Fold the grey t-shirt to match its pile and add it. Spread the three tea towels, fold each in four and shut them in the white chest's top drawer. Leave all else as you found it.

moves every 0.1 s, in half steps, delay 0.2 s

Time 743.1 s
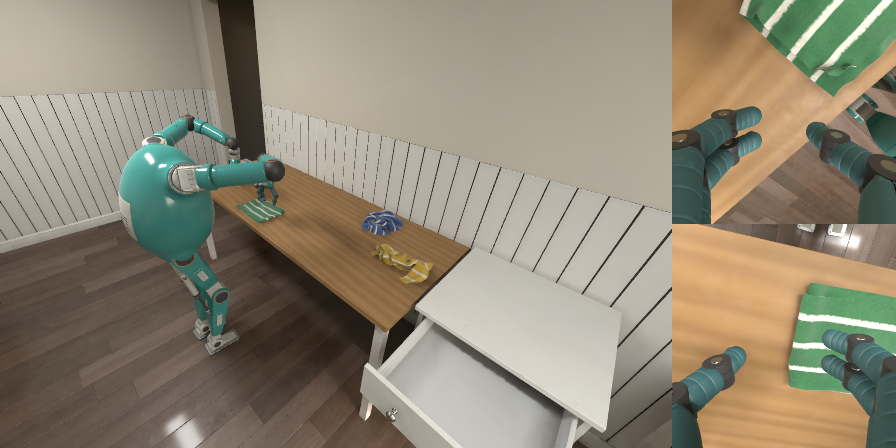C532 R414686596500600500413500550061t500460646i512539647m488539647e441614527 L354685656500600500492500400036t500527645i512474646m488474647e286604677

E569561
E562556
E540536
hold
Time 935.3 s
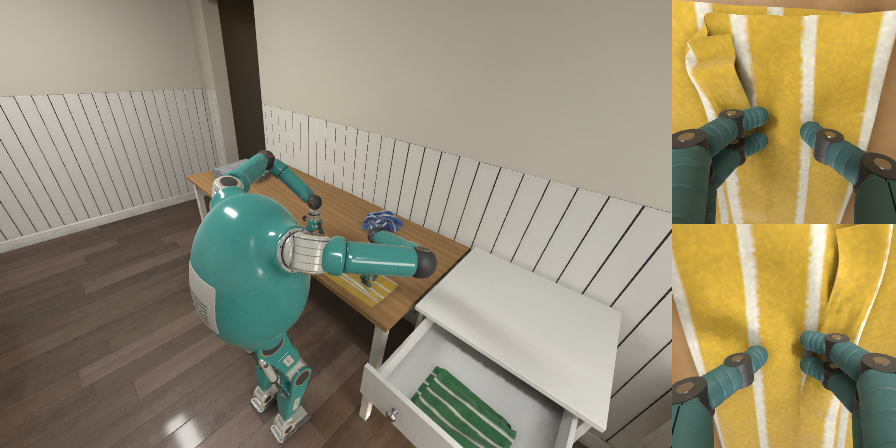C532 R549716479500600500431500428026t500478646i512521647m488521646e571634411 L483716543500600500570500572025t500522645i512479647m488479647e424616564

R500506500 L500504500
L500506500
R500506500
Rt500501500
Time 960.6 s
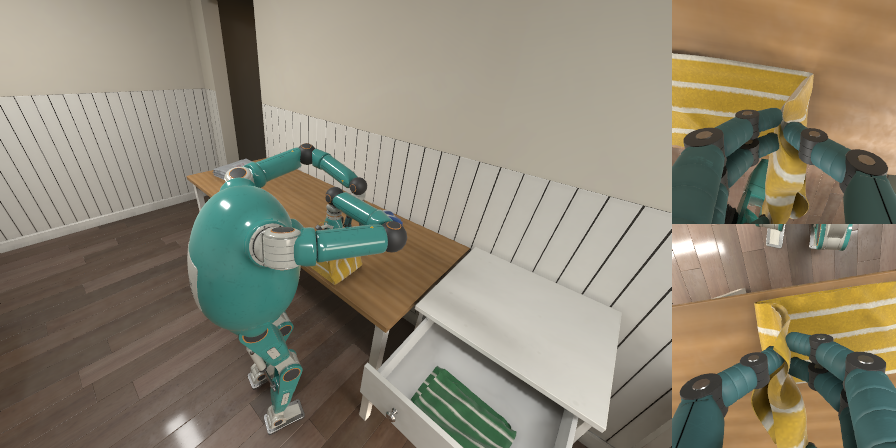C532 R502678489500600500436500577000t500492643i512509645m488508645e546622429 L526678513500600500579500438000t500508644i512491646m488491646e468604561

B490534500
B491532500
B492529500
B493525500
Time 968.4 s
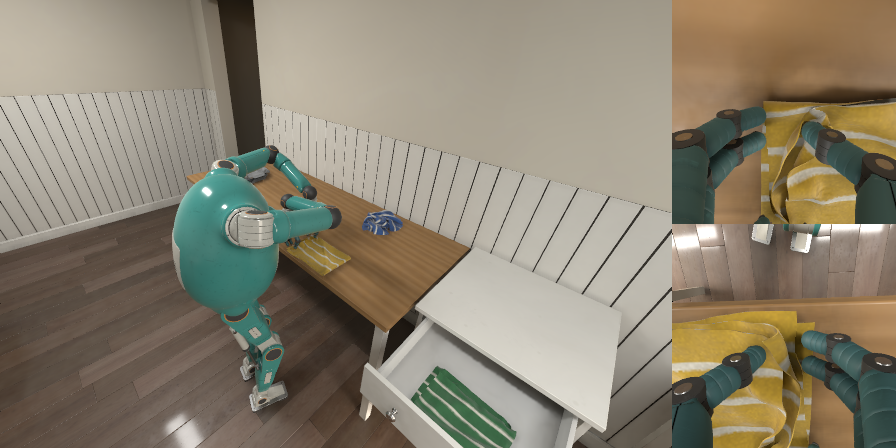C532 R454713535503600497428505570029t500476646i512522647m488522647e502642483 L477713560503600497572496430029t500524646i512478647m488478647e423621602

R487504515508500510500t500499500i500501500m500501500 L484504515509500508500t500501500i500499500m500499500
R485502513508500510500 L485502513509500508500
R485502513509500508500 L486502512508500510500
R485500513507500507500 L487502515506500508500
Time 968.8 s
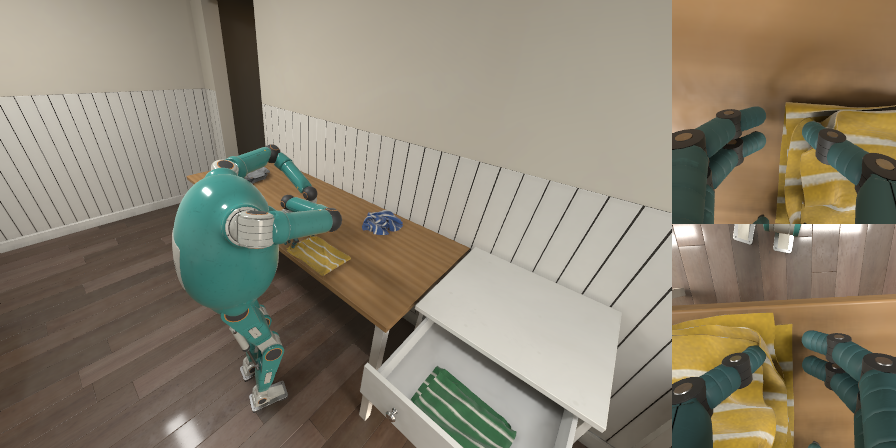C532 R451714538497600502428497570030t500476646i512523647m488523647e503644482 L474714563497600503572504430029t500524646i512477647m488477647e423620601

R484500515507500507500 L485500516507500507500
R485500516507500507500 L484498515507500507500
R484500515507500507500 L485500513506500508500
R485500513509500508500 L486500512506500508500
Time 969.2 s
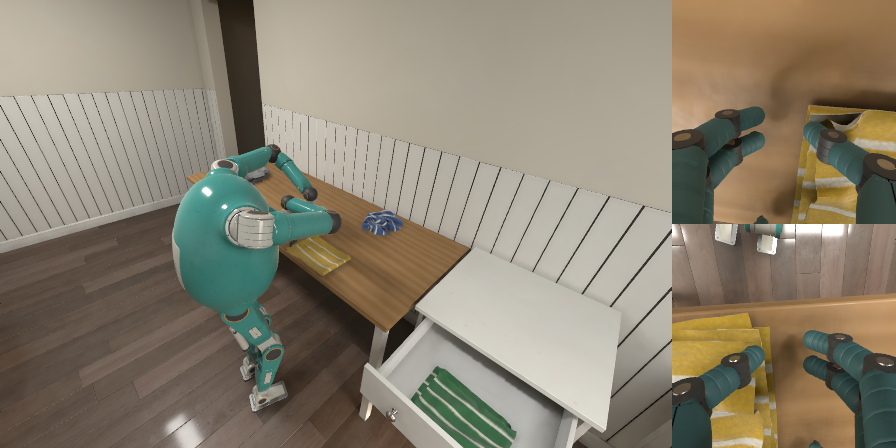C532 R447714542491599508429488569031t500475646i512523647m488523647e502646481 L471714566491599509571513431031t500525646i512477647m488477647e424619601

R489500512507500507500 L488498510507500507500
R492496509503500503500 L489496509
R490492508499500499500 L492494509499500499500
R493486507496500496500 L493488507496500496500
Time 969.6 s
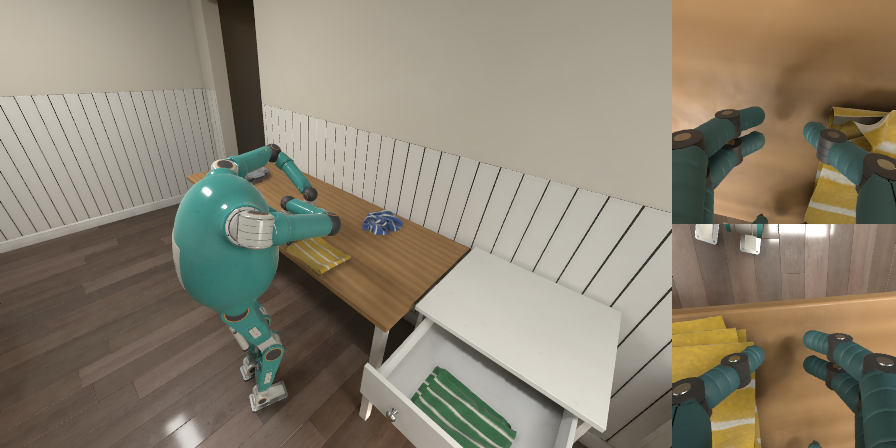C532 R444714545486598514430481568031t500475646i512523647m488523647e502648481 L468714569486598514570520432031t500525646i512477647m488477647e424618601

R495482506494500495500 L495482506494500495500
R496480504496500496500 L496478504496502496500
R497480503496500496500 L497480503496500496500
R499484501 L499484501
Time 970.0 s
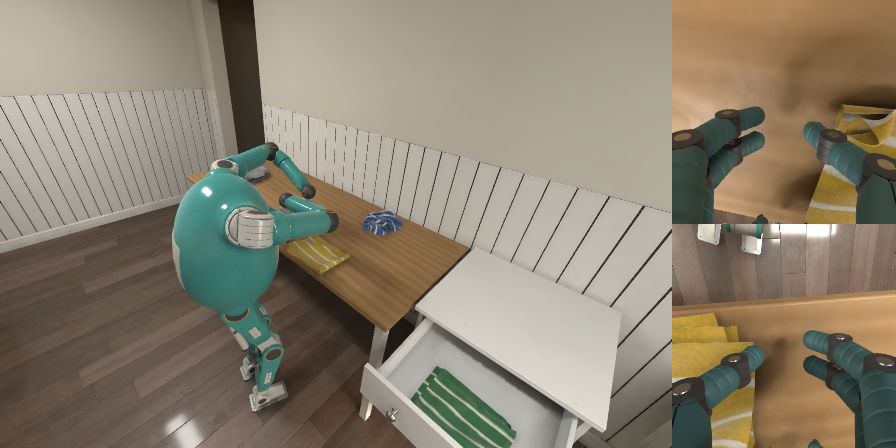C532 R443711546489599511429484569031t500475646i512523647m488523647e500646484 L466711570488599511571516431031t500525646i512477647m488477647e420617603

R499488501499500499500 L499488501497500497500
R499494501499500499500
L500498500
hold
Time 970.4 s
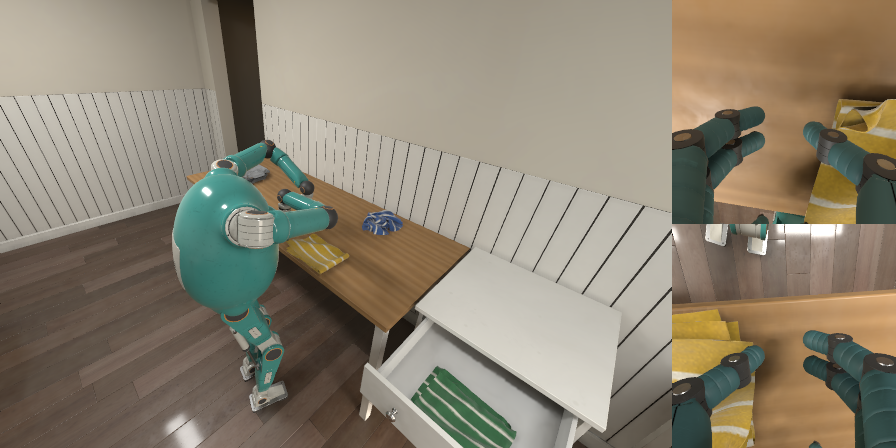C532 R442707546491599509429487569031t500475646i512523647m488523647e498643486 L466707571491599508571512431031t500525646i512477647m488477647e417615604

hold
R500502497496500496500t500501500i500499500m500499500
R497506494491500492500m500499500
R495510493487500485500t500505499i500496499m500497499
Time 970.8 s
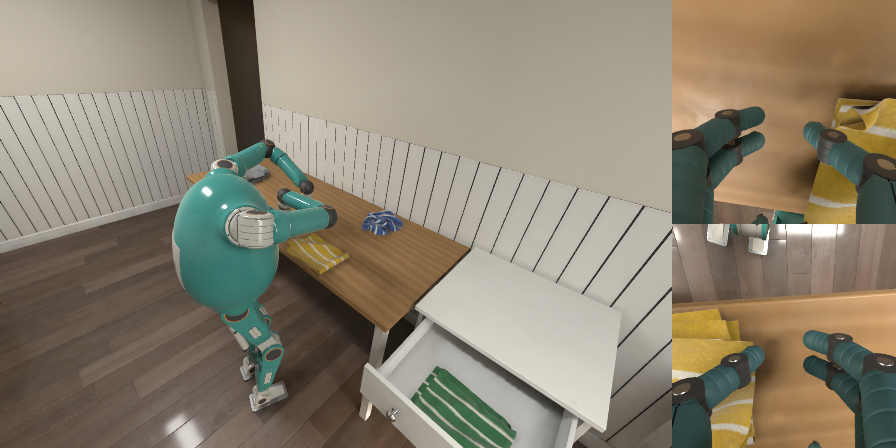C532 R442707546492599508429488569031t500475646i512523647m488523647e498643487 L466707571491599508571512431031t500525646i512477647m488477647e417615604

R497514492482500481500t500504500i500497500m500497500
R498514490481500480500t500503499i500497499
R501512490481500480500t500506498i500495499m500495499
R502512489479500478500t500501500i500499500m500499500
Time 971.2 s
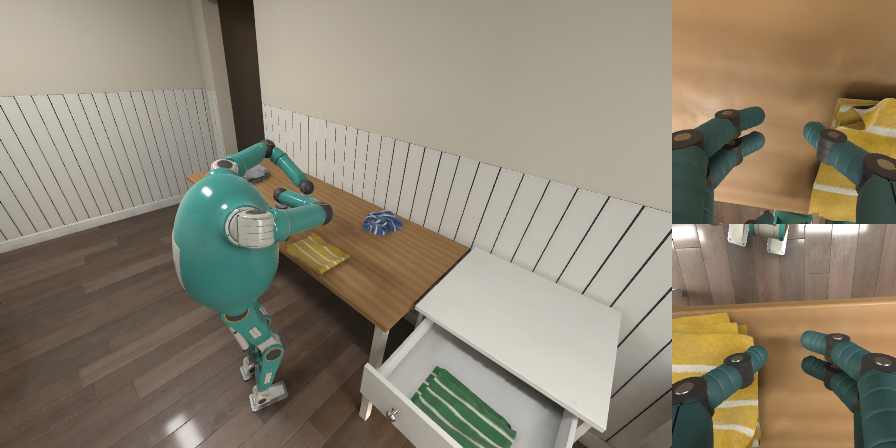C532 R442710544503600497428505570024t500479645i512520647m488521646e490641493 L466707571491599508571512431031t500525646i512477647m488477647e417615604

R504510490479500478500t500504499i500497499m500498499
R504508490481500480500t500500502i500498501m500498501
R507506490481500480500t500501500i500499500m500499500
R509506490482500481500t500506498i500495499m500495499
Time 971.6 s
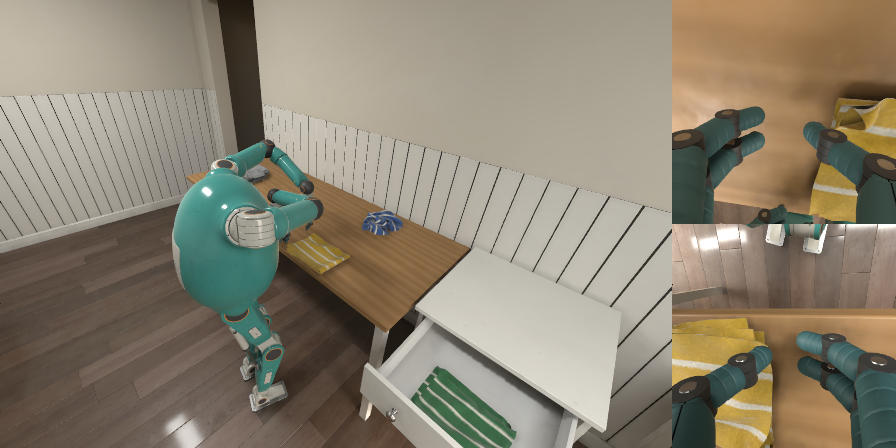C532 R443712542519596482431526567018t500483644i512517646m488518646e480640498 L466707571491599508571512431031t500525646i512477647m488477647e417615604

R509504490485500487500t500501500i500499500m500499500
R508502491490500491500t500504499i500497499m500497499
R507502495494500492500t500497502i500502501m500501501
Rt500497501
